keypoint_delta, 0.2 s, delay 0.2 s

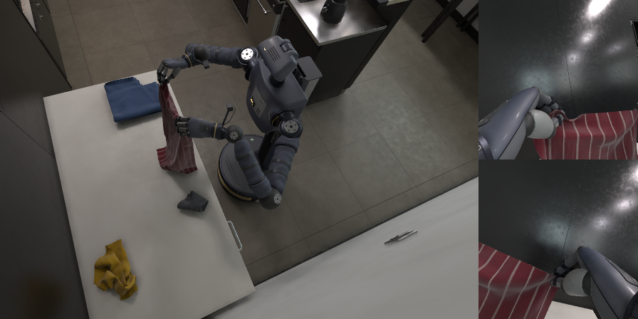R -221 1015 816, -48 62 -62, -72 -68 -13, 0, tips 17 44 125, 22 53 126, 4 48 125, -12 47 122, -28 49 110. L -125 977 603, -75 54 38, 65 70 28, 0, tips 16 -52 120, 21 -61 127, 3 -55 123, -12 -52 121, -28 -54 110. Base. Camera 2252, 10 90 42, 99 -11 0

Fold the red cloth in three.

R502445500501510511503510505t505543473i497473486m501487492r500501500l500501500 L503487493501496507501496507t504474482i498529487m501507496r500500500l500500500
